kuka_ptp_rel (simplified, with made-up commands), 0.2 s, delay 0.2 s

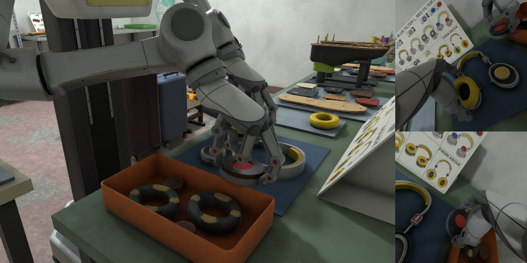R joints 31 38 -46 106 18 -76 56, 653 -197 64, -1 0 -100, 100 1 -1, 72, tips 11 7 134, 26 95 136, 7 95 135, -11 46 60. L joints 30 18 -60 112 -1 -96 70, 537 9 57, 1 0 -100, -100 -2 -1, 101, tips 9 7 133, 26 -110 135, 7 -110 136, -11 -45 66. Torso joints 726. Base. Camera 860 -575 310, -57 72 -39, 78 62 0

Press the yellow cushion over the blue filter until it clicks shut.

R: PTP_REL {A1 -0.06, A2 0.02, A3 0.00, A4 0.04, A5 -0.05, A6 0.01, A7 0.01}
R: GRIP(53.7)
L: PTP_REL {A1 0.42, A2 -0.29, A3 0.33, A4 0.50, A5 0.29, A6 -0.96, A7 -0.21}
L: GRIP(71.8)
L: SET_thumb({thumb_x 0.8, thumb_y -4.0, thumb_z -0.1})
L: SET_index({index_x -0.1, index_y 5.1, index_z 0.1})
L: SET_middle({middle_x 0.0, middle_y 6.7, middle_z 0.8})
